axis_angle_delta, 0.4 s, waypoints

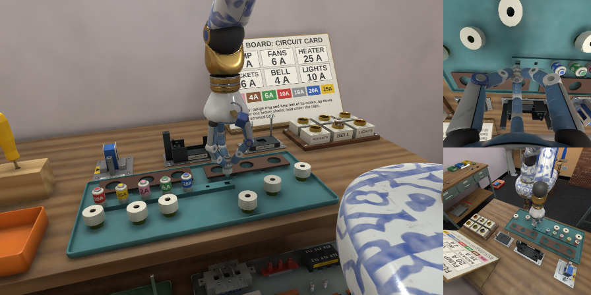R 441 244 79, -1 1 -100, 45 89 1, 17, tips 0 -17 146, 13 8 146, -15 8 146. Base. Camera -110 384 371, 88 -21 -43, -24 -97 -4

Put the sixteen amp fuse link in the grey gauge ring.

position: 2.8 -5.8 6.7; rotation: -0.54 0.84 -0.06 0.1; gripper: 0.2; thumb: 0.0 0.9 -0.4; index: -1.1 -0.7 -0.6; middle: 1.1 -0.6 -0.6
base: 0.0 0.0 0.0
